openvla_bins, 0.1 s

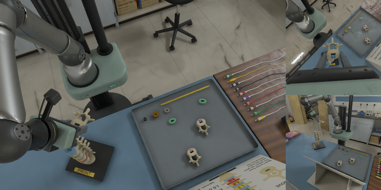R -190 89 580, 22 4 97, 93 28 -23, 43. Base. Camera 904, -7 -48 -87

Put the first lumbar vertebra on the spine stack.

113 132 120 131 126 123 76 128 128 128
